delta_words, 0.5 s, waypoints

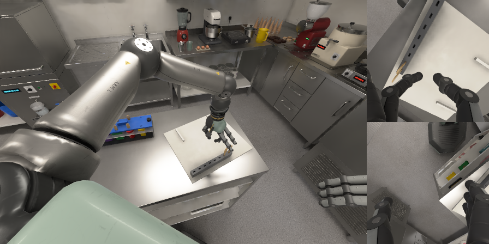R 413 383 81, 0 100 0, -90 0 43, 126, tips 0 -75 145, 23 74 147, 0 74 147, -23 74 147. L 145 591 433, 1 100 -4, -83 3 55, 18, tips 0 18 145, 23 -103 129, 0 -17 147, -23 -102 129. Base. Head 25 47. Camera 750, 0 74 68, 100 0 0

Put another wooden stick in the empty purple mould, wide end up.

R right 1 tipaway 0 L right 89 down 13 near 24 tipnear 1 cw 26 tipright 2 open 1t500500500i500501500m500500500r500501500 B500500500 E499500
